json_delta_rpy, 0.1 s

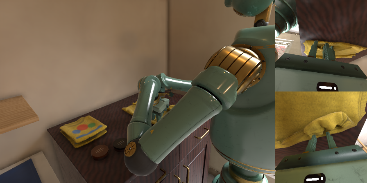R 426 81 37, -1 21 -98, -100 0 1, 33. L 359 164 96, 14 -34 -93, 99 4 13, 24. Base. Camera -73 672 487, 69 -64 -35, -70 -72 -6

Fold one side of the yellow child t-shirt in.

{"right": {"position": {"x": -0.4, "y": -0.5, "z": -0.4}}, "left": {"position": {"x": 0.4, "y": 0.1, "z": -0.4}}}
